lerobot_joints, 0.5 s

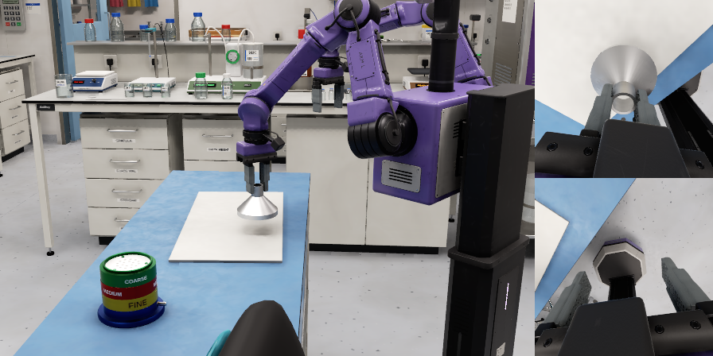R joints 158 0 20 89 17 -84 45, 509 -123 269, 0 0 -100, 0 -100 0, 94. L joints 164 -14 -19 130 40 -50 -40, 381 318 127, 0 0 -100, -30 -96 0, 30. Torso joints 705. Camera -724 1392 606, 68 -68 -28, -71 -70 -1
{"right_j1.pos": 158.3, "right_j2.pos": 0.0, "right_j3.pos": 19.9, "right_j4.pos": 88.8, "right_j5.pos": 16.6, "right_j6.pos": -84.1, "right_j7.pos": 45.4, "right_grip.pos": 100, "left_j1.pos": 163.9, "left_j2.pos": -14.1, "left_j3.pos": -18.8, "left_j4.pos": 129.6, "left_j5.pos": 40.3, "left_j6.pos": -49.7, "left_j7.pos": -40.1, "left_grip.pos": 32, "t1.pos": 704.7}

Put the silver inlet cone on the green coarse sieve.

{"right_j1.pos": 158.4, "right_j2.pos": 0.0, "right_j3.pos": 19.9, "right_j4.pos": 88.8, "right_j5.pos": 16.7, "right_j6.pos": -84.1, "right_j7.pos": 45.5, "right_grip.pos": 100, "left_j1.pos": 165.2, "left_j2.pos": -11.7, "left_j3.pos": -27.1, "left_j4.pos": 128.5, "left_j5.pos": 38.1, "left_j6.pos": -53.7, "left_j7.pos": -44.5, "left_grip.pos": 21, "t1.pos": 704.7}
